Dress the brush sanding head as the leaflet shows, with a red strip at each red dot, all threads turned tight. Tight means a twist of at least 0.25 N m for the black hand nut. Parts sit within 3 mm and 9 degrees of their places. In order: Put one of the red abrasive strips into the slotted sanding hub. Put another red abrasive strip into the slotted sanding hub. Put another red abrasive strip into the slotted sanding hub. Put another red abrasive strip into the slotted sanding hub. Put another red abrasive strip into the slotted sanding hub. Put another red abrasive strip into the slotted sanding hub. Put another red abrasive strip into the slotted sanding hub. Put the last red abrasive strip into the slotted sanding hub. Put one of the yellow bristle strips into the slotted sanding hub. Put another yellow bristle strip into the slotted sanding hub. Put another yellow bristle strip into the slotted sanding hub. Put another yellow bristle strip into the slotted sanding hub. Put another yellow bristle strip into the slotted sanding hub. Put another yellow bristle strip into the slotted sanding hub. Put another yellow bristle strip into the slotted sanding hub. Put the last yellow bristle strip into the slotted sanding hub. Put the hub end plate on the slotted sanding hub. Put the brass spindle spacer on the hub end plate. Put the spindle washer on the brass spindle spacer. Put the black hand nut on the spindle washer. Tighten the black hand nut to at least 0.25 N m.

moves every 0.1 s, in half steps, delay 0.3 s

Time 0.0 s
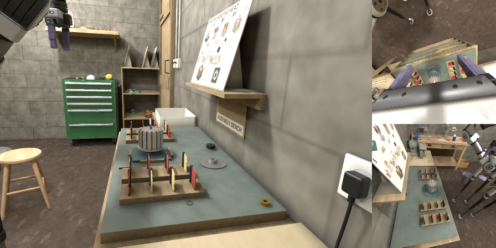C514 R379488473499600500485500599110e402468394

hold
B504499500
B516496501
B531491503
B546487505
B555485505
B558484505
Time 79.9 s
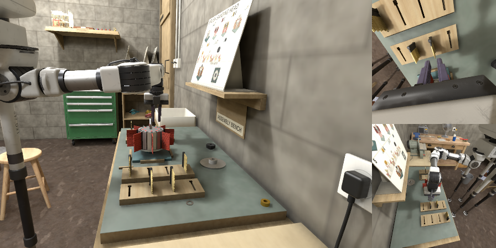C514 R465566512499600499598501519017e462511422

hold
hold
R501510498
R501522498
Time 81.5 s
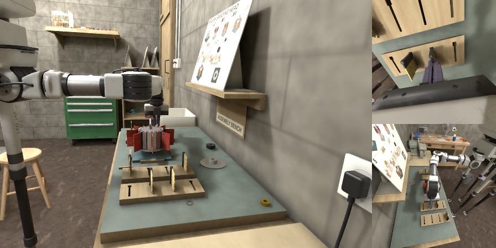C514 R465576514499600500598501522002e462516423

R517390449497466495500
R528384421497450495500e492448430
R537400394497432491500e487464401
R543428377497420489500
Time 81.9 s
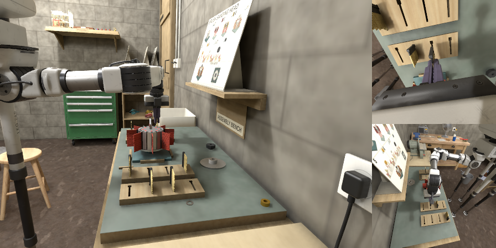C514 R466560509501600500594499533002e461507419

R546462368499414489500
R546484370499414489500
R542498381501422490500
R534502399503432492500
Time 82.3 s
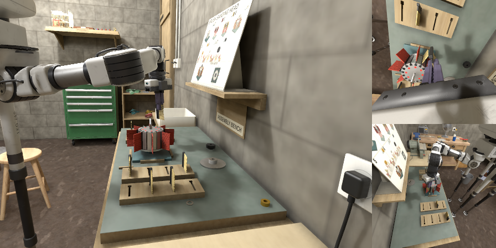C514 R474544486508600502565493576002e457502396

R524510428502450494500
R515518454501468496500
R507518479
R503512492500496500500
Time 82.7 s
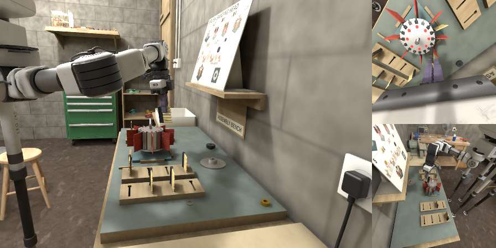C514 R481545465511599509523488597002e449508375

hold
hold
R500500500
hold
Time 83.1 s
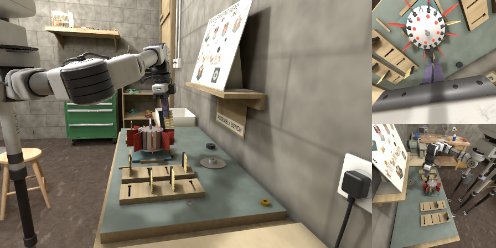C514 R482547463512599510517488598002e448511373

hold
R500508500500498500500
R499514502499496502500
R499516502
R500512500
R494508494
R489508490499500502500
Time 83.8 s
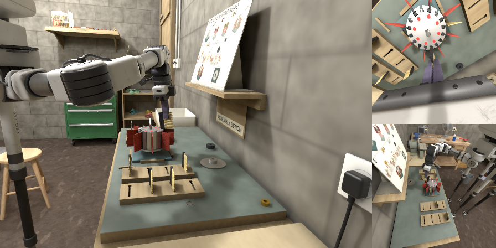C514 R482549463511599510515488598002e448512373

R496512494493500508500
R503514503486500516500e521500537
R503514505486500516500e520496534
Re509500516
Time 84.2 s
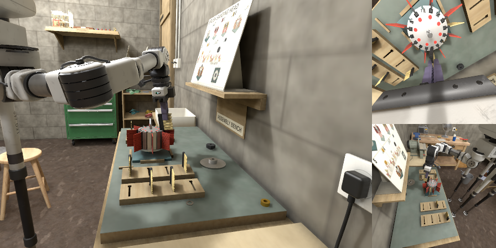C514 R481550462510599510516488598002e447512372

hold
hold
hold
R501510503493498508500e508490515
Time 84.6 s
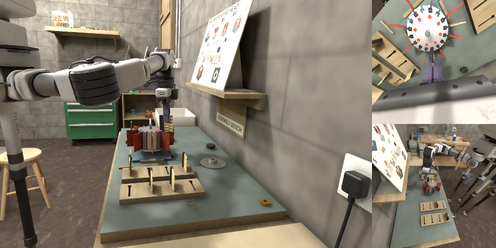C514 R482552463504600505517494598002e450512376

R504520506490498511500e511482523
R503536505491498509500e508478520
R501544503
R500550500
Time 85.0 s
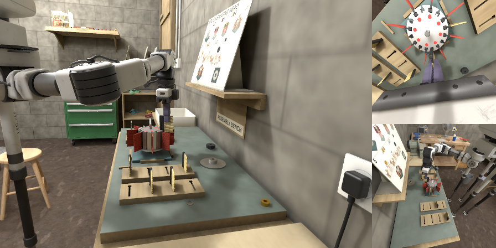C514 R482554463500600502516498599002e451510378

R500548500
R500542500
R500532500
R500520500
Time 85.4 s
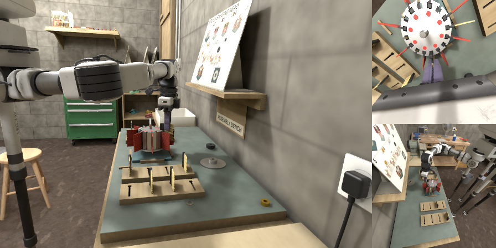C514 R482563464498600500516500599002e451512379

R500512500500500500515
hold
hold
hold
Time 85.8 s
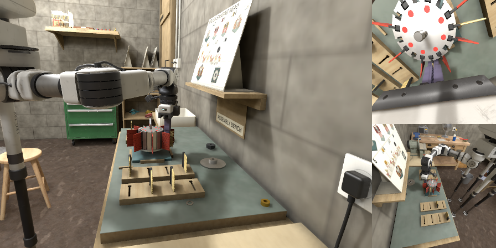C514 R483568464498600500516500599002e451514379

hold
hold
R500498500
R500488500
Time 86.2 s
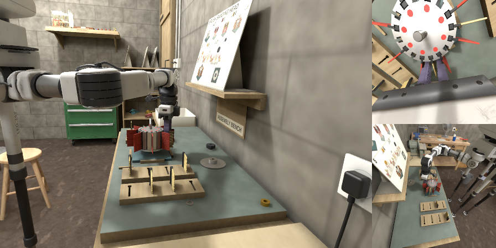C514 R483568464498600500516500599017e451514379

R500476500
R501456496500502500500
R502442488500506500500
R504448468500516500500
R508466446500528500500
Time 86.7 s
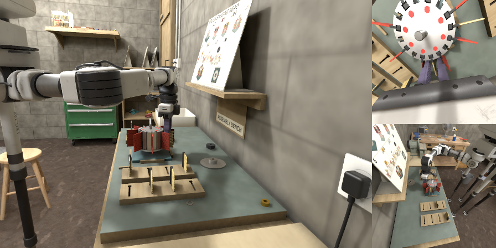C514 R482565464498600500516500599017e451512379

R513486416500542500500
R518494396500552500500
R520500382500558500500
R520500378500560500500
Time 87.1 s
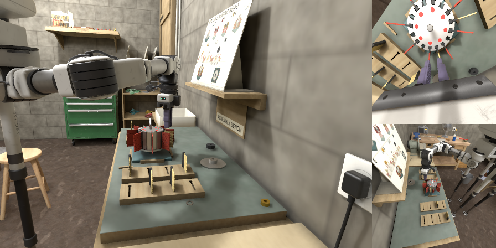C514 R484556456499600500529500596017e446508371

R521502374498562499500
R521502374498564499500
R520510376498562499500
R520522378500560500500
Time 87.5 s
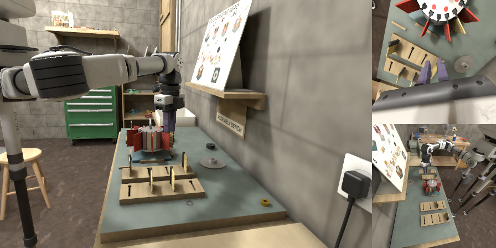C514 R487556432499600501565500576017e434508356

R517542392499554502500
R513558410499546502500e463534471
R510554438498532499500
R505538460498520499500
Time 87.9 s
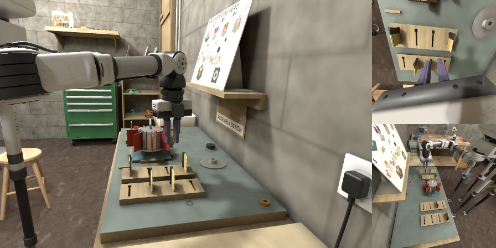C514 R491559407499600501591500542017e422509347

R503516480
R500506494500504500500
hold
hold
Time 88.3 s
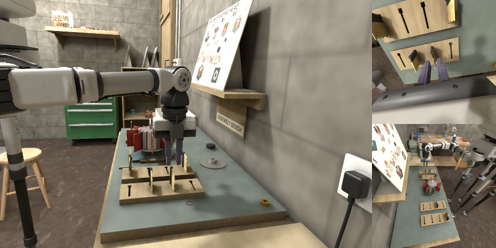C514 R493568396499600500597501522017e418514344

R502500501
R502506501
R500516500
R500526500500498500500
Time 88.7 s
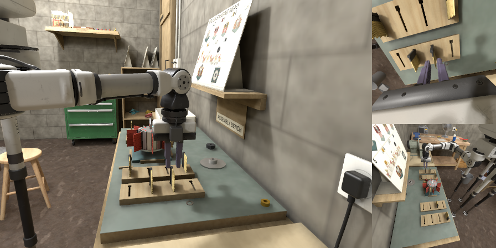C514 R493568395499600500598501522017e418514344

R500536500
R500536500
R500528500
R500514500500500500483
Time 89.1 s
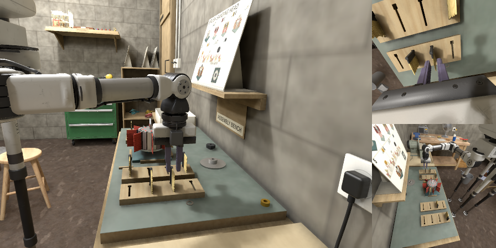C514 R493573395499600500597501522017e418516344

R500506500
R500502500
hold
hold
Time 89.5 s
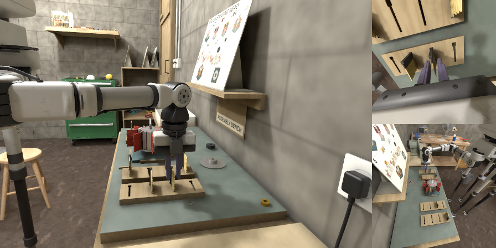C514 R493577395499600500597501522013e418518344

hold
R500494500
R500482500
R497458503
R492430510499502497500
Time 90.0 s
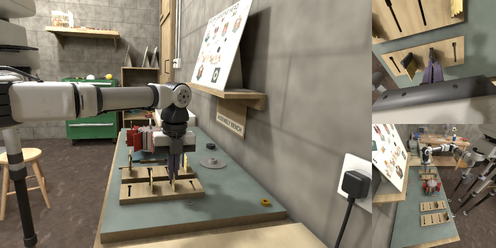C514 R493577395499600500597501522002e419518344

R484404528499506497500
R472386552497512497500
R457390578497516495500
R444410597496520492500
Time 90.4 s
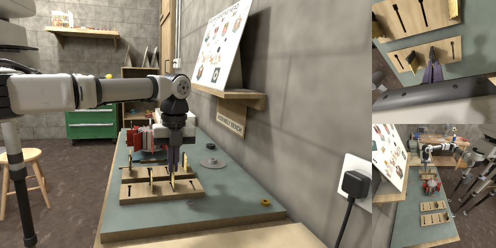C514 R492567397500600500598500522002e418511344

R436440609496522494500
R436468616496522494500
R436488616496524494500
R435498613496524492500
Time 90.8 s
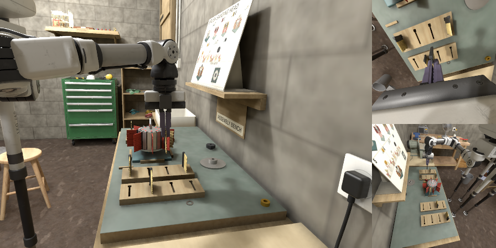C514 R483547413504600497599496510002e422498348

R437500608496522494500
R445502595496518494500
R458506575497516497500
R471514549499510497500
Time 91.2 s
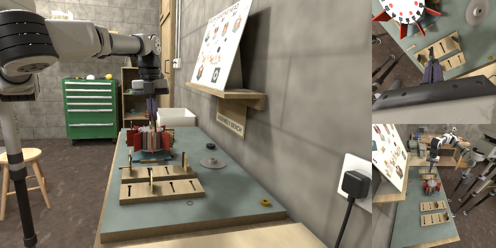C514 R470544436508599491599492494002e432490359

R483516526498506499500
R494514511
R499508504
hold
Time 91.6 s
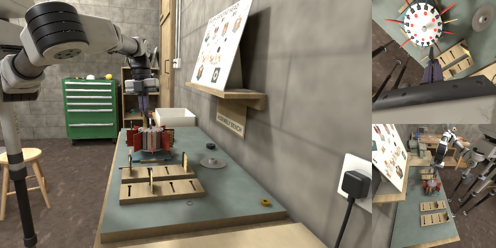C514 R462546450509599488598489485002e438486368

hold
hold
R503506499
R503514499503500499500
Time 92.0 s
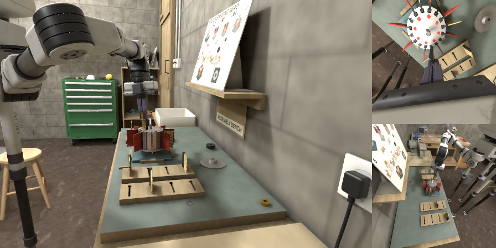C514 R462547450509599487598489484002e439487369

R502516501
R499512502
R494508506
R490506511
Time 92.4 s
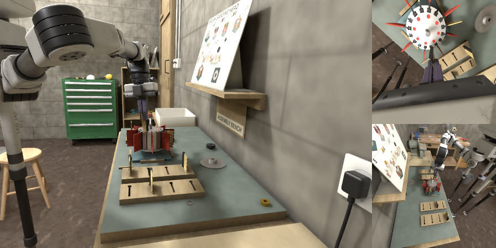C514 R462549450510599488598489484002e439488368

R496512505508500509500
R503512497515500513500e495542471
R504512495515498513500e493542470
hold
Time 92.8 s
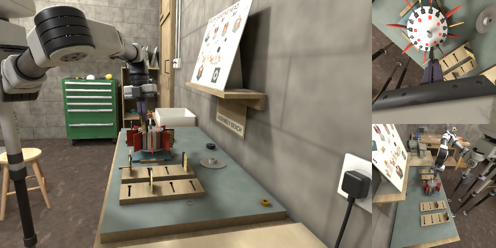C514 R462550451509599488598489484002e439488369

hold
R499500502502500501500
hold
R500504500505500504500
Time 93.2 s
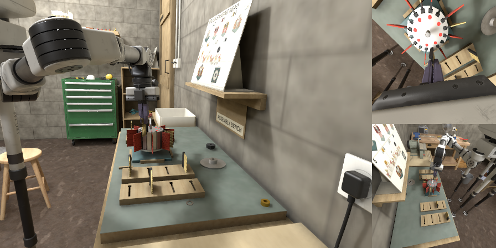C514 R462552450504600494599495484002e438493365

R503512497508500507500
R504526495509500509500
R503540497
R503548499
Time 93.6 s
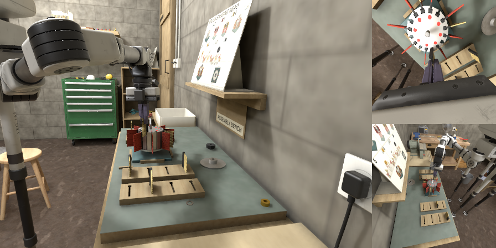C514 R463553450502600497599498483002e438495364

R500550500
R500546500
R500536500
R500524500
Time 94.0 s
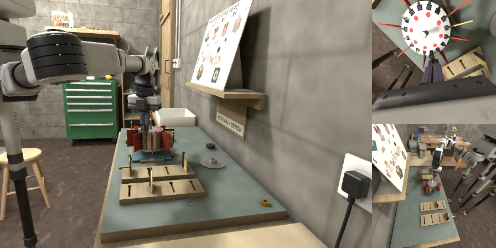C514 R463562450499600500599501483002e438501362

R500514500
R500508500500500500515
R500504500
hold
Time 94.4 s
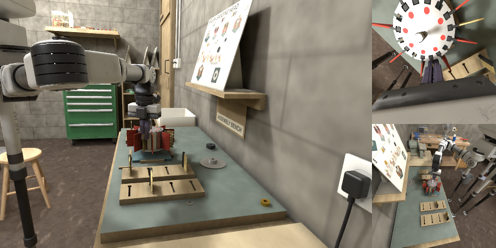C514 R463567449499600500599501483002e439503362

hold
hold
hold
hold
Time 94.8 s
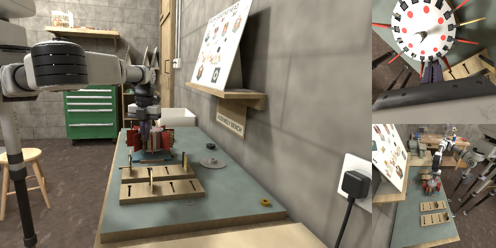C514 R463568449499600500599501483011e439503362

hold
R500492500
R500480500
R501466498
R499454491500498500500
R496456475500492500500
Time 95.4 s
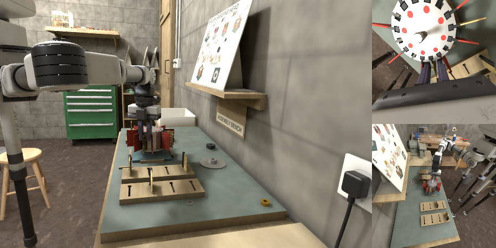C514 R463567450499600500599501483017e439503362

R493472451500484500500
R488490422500474500500
R484502396500466500500
R481518386500462500500
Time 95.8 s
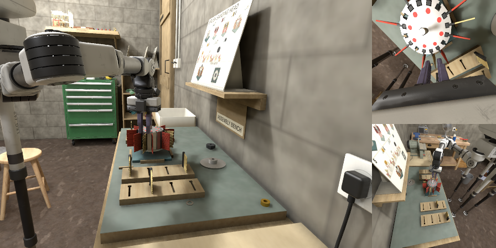C514 R462559446499600500599501487017e434499358

R482538391500464500500e404548428
R484550415499472502500
R490544442499480502500
R496528469
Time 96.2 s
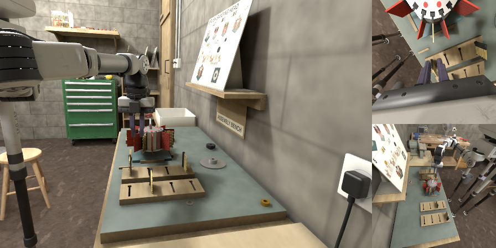C514 R459560426500600501599500510017e416506343

R498514487498496499500
hold
hold
hold
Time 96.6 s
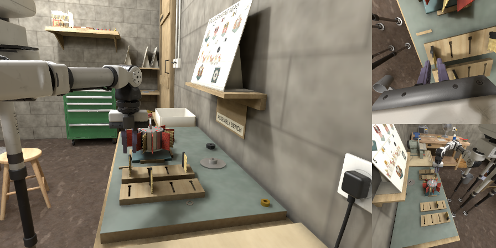C514 R457568415499600501598501522017e408511339

R500508500
R500520500
R502534501
R502538501
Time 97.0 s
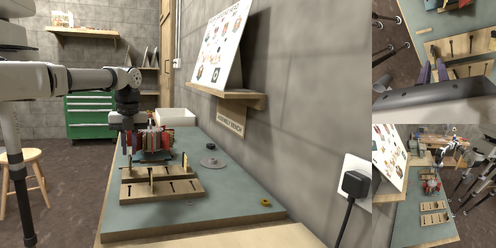C514 R457569415499600500598501522017e408511339

R500532500
R500520500500500500483
R501510498
hold
